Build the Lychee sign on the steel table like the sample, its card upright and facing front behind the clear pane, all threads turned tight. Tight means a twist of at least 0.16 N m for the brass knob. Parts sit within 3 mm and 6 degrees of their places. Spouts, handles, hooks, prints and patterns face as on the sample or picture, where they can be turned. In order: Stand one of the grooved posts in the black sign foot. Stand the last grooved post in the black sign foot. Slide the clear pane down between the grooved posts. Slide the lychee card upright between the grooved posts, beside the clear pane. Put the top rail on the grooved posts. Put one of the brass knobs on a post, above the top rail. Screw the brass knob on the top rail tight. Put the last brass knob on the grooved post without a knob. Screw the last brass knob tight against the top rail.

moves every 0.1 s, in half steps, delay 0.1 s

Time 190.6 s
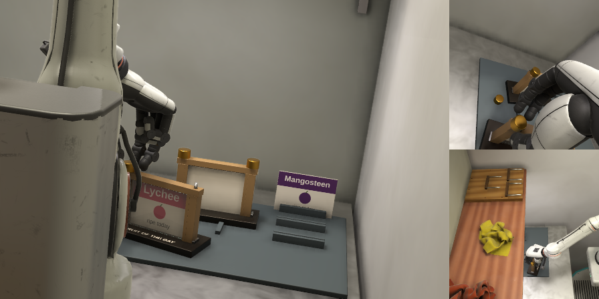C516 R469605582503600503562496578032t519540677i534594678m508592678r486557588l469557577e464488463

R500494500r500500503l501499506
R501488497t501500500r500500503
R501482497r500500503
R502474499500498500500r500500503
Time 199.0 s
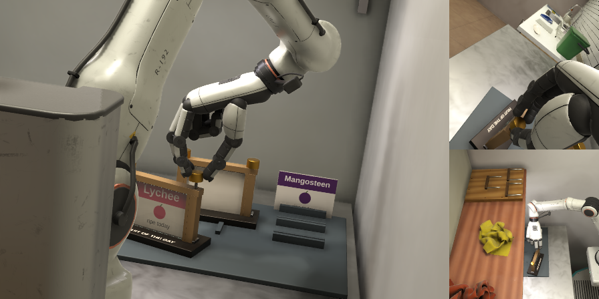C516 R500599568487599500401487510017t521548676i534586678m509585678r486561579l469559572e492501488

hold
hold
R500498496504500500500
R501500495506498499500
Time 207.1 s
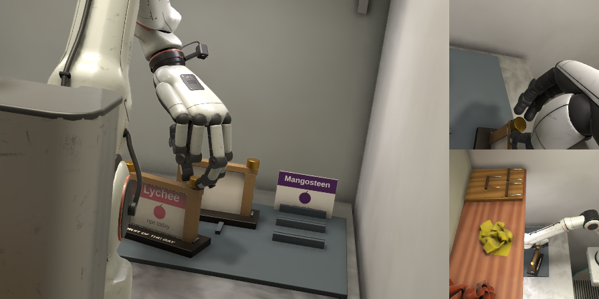C516 R500603568502600497574496433028t521542676i533591677m508592678r486557594l470555584e469501495

R498496497502398499500
R500496496502400499500
R500498496502402499500
R500498496502406499500
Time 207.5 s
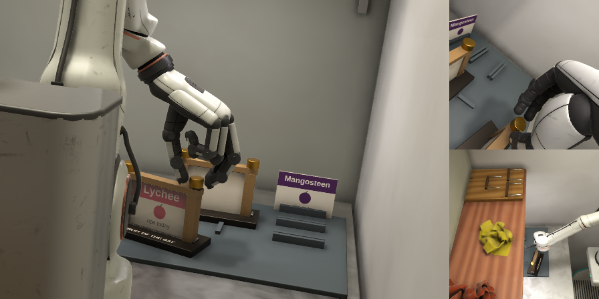C516 R500603568504600499600496504028t521542676i533591677m508592678r486557594l470555585e466491474

R500496496502408499500
R500496496503416501500
R500496496503438501500
R501498497503456501500
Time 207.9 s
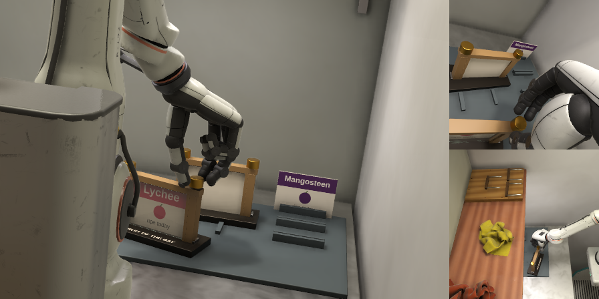C516 R500603567503600501577497564028t521542676i533591677m508592678r486557594l470555585e467487454

R502498499503464501500
R503498498503464501500
R501496497501464502500
R501498497500468500500
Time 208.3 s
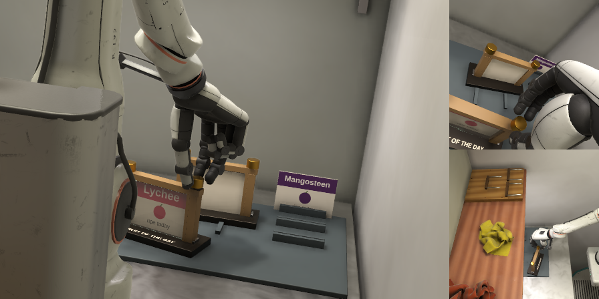C516 R500603567502600503555497584028t521542676i533591677m508592678r486557594l470555585e467486448

R502498499502474499500
R502498499501478502500
R502498499501480502500
R502498499501480502500
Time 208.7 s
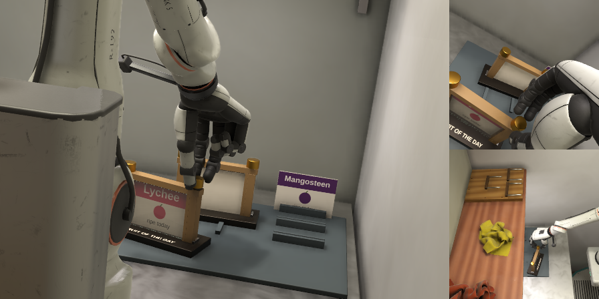C516 R500603567501600503537497593028t521542676i533591677m508592678r486557594l470555585e467486447

R502500496500478500500
R502500499500478500500
R502500499500478500500
R500498500501478502500
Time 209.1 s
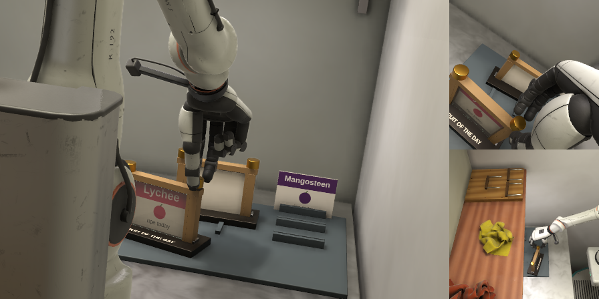C516 R500603567501600503521497598028t521542676i533591677m508592678r486557594l470555585e467486448

R499498498501478502500
R499500498500474500500
R502500499500466500500
R502498499501462502500
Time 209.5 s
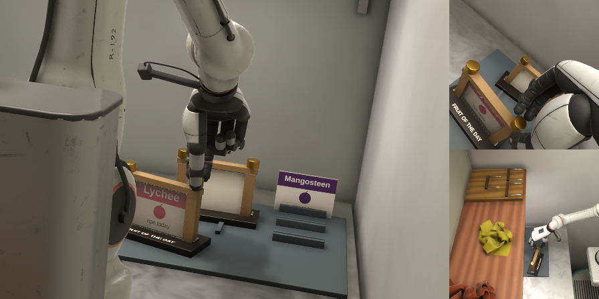C516 R500603567500600503502497600028t521542676i533591677m508592678r486557594l470555585e468487450

R502498499501462502500
R502498499500462500500
R502500499500452500500
R502500499500434500500
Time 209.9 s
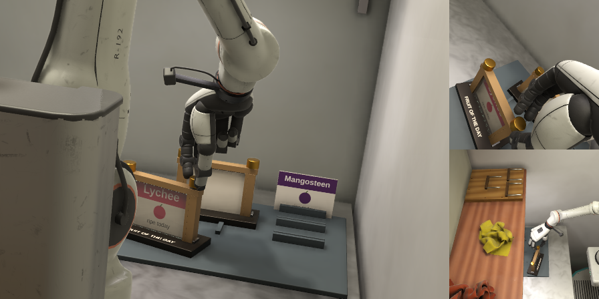C516 R500602567499600504472496596028t521542676i533591677m508592678r486557594l470555585e471487455

R503500501498418501500
R503502501498408501500
R503504501497400502500
R502504499497398502500
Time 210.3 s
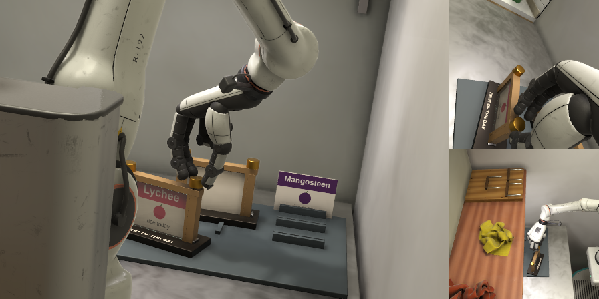C516 R500602568497600504420496560028t521542676i533591677m508592678r486557594l470555585e481491469

R502504499497408502500t500503500i500499500m500497500
R502502499496440500500t500505500i500497500m500496500
R502502499496474500500m500496500
Rt500504500i500497500m500496500
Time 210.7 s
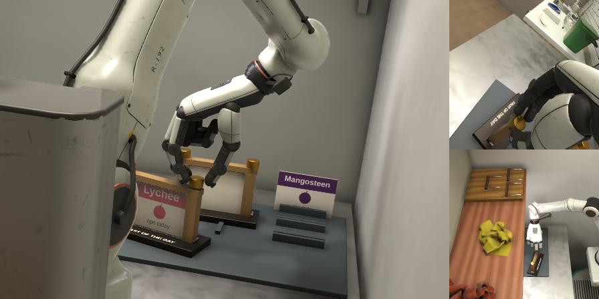C516 R500602568495600501400495509023t521545676i533589677m508589678r486557594l470555585e490499486

R499500498497508499500t500499500i500497500m500496500
R498500497497546499500i500497500m500496500
R499500494500584500500t500501500i500501500m501500500
R499498494503600501500t501508498i499500500m500499499r500501499l500500499
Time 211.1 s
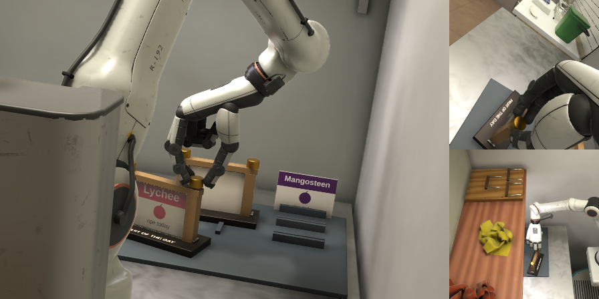C516 R500603568496600500405496530020t521544677i534586678m508585678r486557594l470555585e489498485

R499500494502600499500t502514497i499498499m500497498r500500496l500500496
R499500494502598499500t503516495i499494498m500494497l501500496
R497498495503592498500t502515496r500500496l501501496
R495498496503576498500m500494498r500500496l501501496
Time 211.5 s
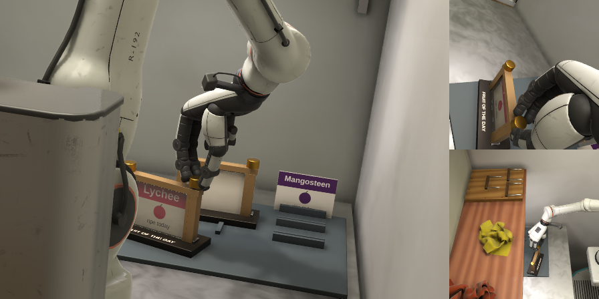C516 R501603568496600502451497587017t521547676i533587677m509585677r486557590l470555581e479489466

R496498498503554498500r500500496
R496498498502546496500r499501496l501501497
R496500498501544497500r499501496l500501497
R496500498501540497500
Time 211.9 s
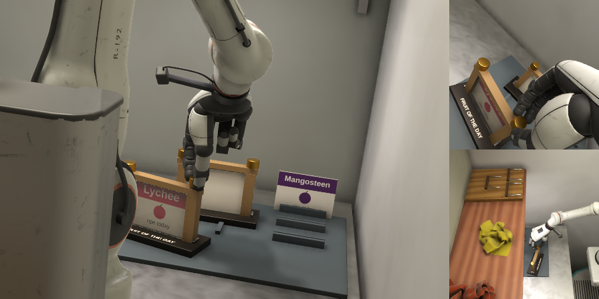C516 R500603567499600503491496600017t521548676i533587677m509585678r486557585l470557577e471487454

R497498499502532499500r500501496l500501497
R497498499502524499500
R499500498501520497500t503513496l500501498
R497500499499520498500i499494498r499502498l500501498
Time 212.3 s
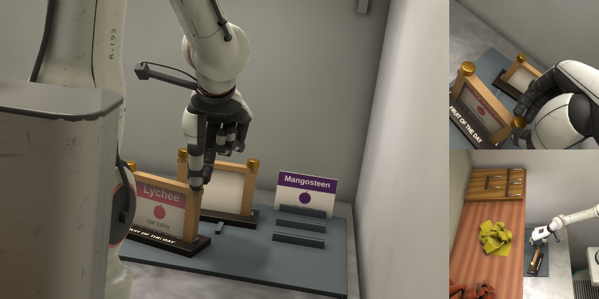C516 R500603567500600504514496599017t521548676i533587677m509585678r486558581l469558574e468487450

R497498499500520500500
R497498499500520500500
R497500499500520500500r500502499
R497500499502520499500
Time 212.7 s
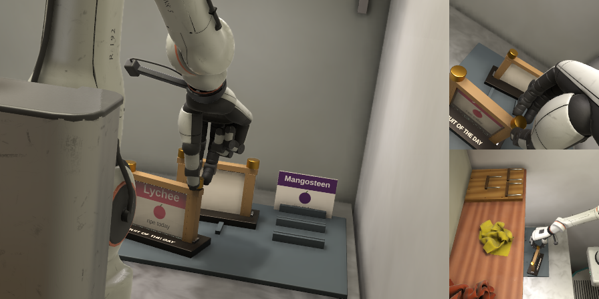C516 R500603567500600503529497596017t521548676i533587677m509585678r485560580l469559572e467486448

R497498499501522497500
R497498499499522498500
R498498501500526500500
R498498501500528500500
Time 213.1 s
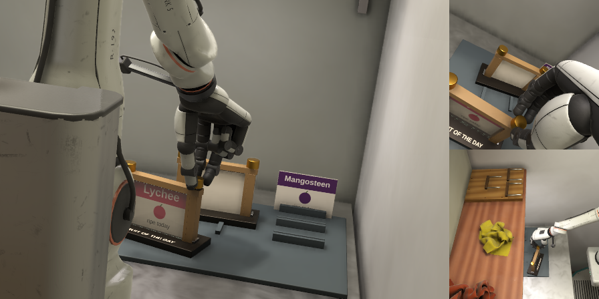C516 R500603567501600503545496589017t521548676i533587677m509585678r486561579l469559572e467486447

R498498501500528500500
R498498501500528500500
R498498501501528497500
R498500501501528497500
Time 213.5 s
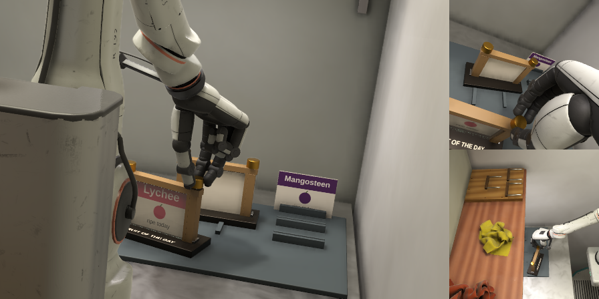C516 R500603567502600503563497577017t522548676i533587677m509585678r486561579l469559572e467486449

R498500501500542500500
R499498503500566500500
R499500503499584498500
R499500503499592498500
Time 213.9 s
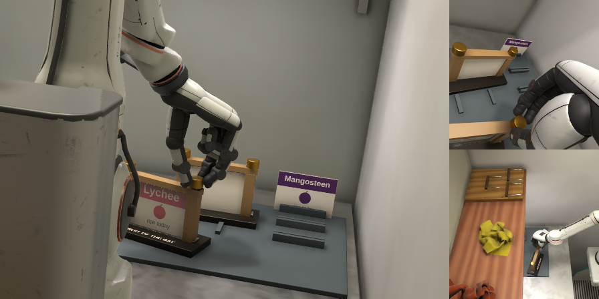C516 R500603567503600502589496546017t522547676i533587677m509585677r486561579l469559572e467487455

R499498503497598499500
R502498503498598501500
R502500503498600501500
R503498501497602499500t500513496
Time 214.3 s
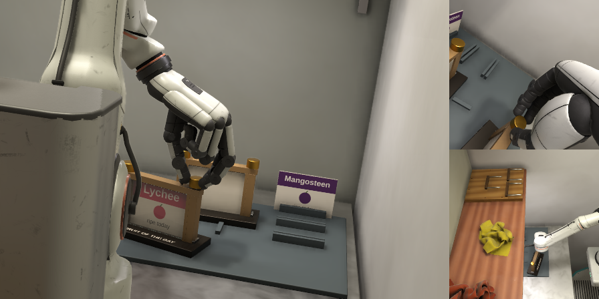C516 R500603567504600500597496474017t522547676i533587677m509584677r486561579l469559572e466492476

R503498501497602499500
R504500500498602501500
R504498500498602501500
R506498499499600503500
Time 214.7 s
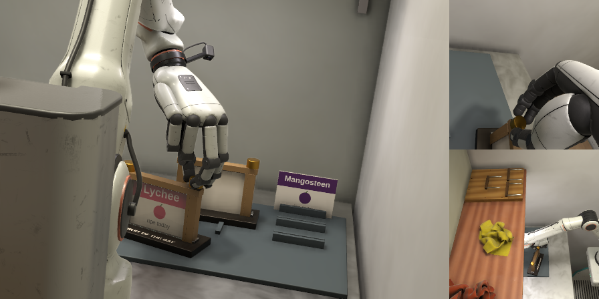C516 R500603568503600496551495414017t521547676i533587677m509584677r486561579l469559572e469503498

R505500497501602502500
R505498497501602502500
R505498497501602502500
R504498495501600502500
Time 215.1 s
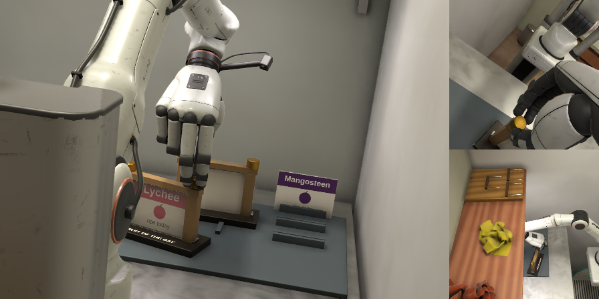C516 R500603568500600496476496403017t521547676i533586677m509584677r486561579l469559572e479512507

R504498495501592502500t501510497i500496499m500496498
R504498495501562502500t500504499i500499500m500499499
R501498495502532503500t500499500i500501500m500501500
R500498496501512502500t501499500i500502500m500501500
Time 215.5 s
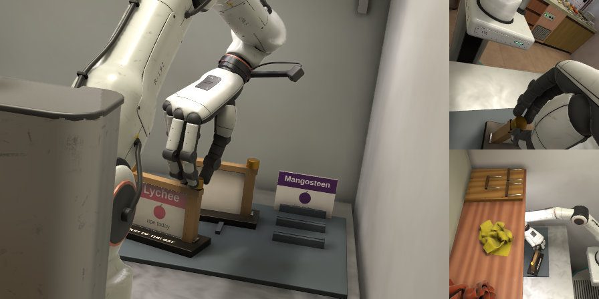C516 R500603568498600496428495431018t520546676i534586677m509585677r486561579l469559572e488512505

Rt501498500i500503500m500502500
R501498497t501498500i500503500m500503500
Ri500501500
Ri500499500m500501500
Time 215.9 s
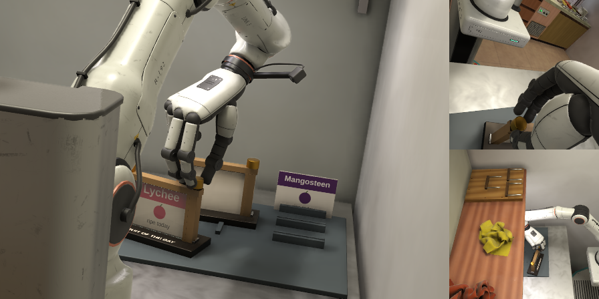C516 R500603568497600496426495433024t521543676i534590677m509588677r486561579l469559572e488511504

Ri500500501m500503500r500499502l500499502
R499498498500494500500t501499500r500497509l501497507
R499498498500458500500i500502500r500498507l501498505
R499498498500422500500i500501500l501498508
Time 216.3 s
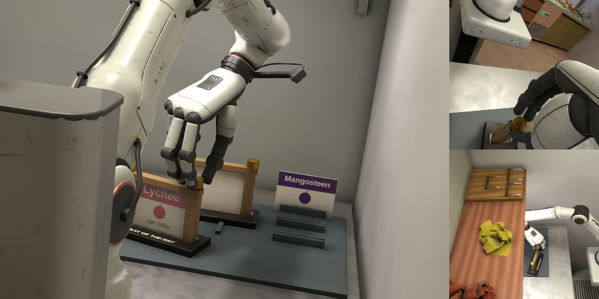C516 R500603568497600496430495429026t521543676i534590678m509591677r486559584l469557576e488511504

R496496500500404500500i500501500r500497505
R496496500499398498500r500497505l501499506
R496498498499396498500l501500503
R498498497498398497500r500500502l501500502
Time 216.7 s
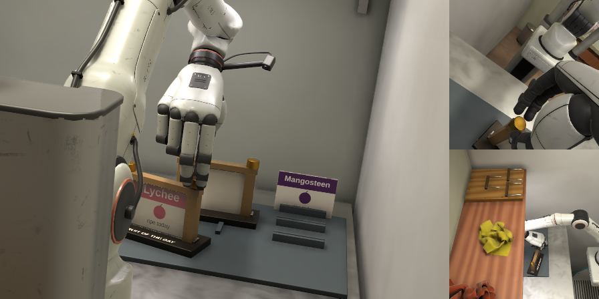C516 R500603568499600496494496400028t522542676i534591678m509591677r486556591l470555583e480511507

R498496497498398497500r500501502
R498496497501400497500
R501498497501398497500r500501502
R500498496501398497500
